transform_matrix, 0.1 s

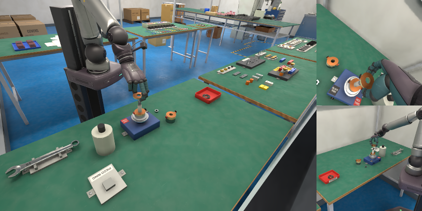R 486 -197 183, 0 -1 -100, 92 -40 0, 43, tips 15 17 124, 24 75 125, 6 75 125, -10 43 56, -22 42 51. Base. Camera 810 -679 542, -35 74 -58, 89 46 4
matrix: 0.403 0.915 0.000 0.486 0.915 -0.403 -0.009 -0.197 -0.008 0.003 -1.000 0.183; gripper: 0.043; thumb: 0.015 0.017 0.124; index: 0.024 0.075 0.125; middle: 0.006 0.075 0.125; ring: -0.010 0.043 0.056; little: -0.022 0.042 0.051
base: 0.000 0.000 0.000

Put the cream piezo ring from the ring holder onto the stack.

matrix: 0.370 0.929 -0.005 0.485 0.929 -0.370 -0.002 -0.193 -0.004 -0.004 -1.000 0.173; gripper: 0.028; thumb: 0.015 0.032 0.121; index: 0.023 0.067 0.124; middle: 0.006 0.067 0.123; little: -0.021 0.042 0.051
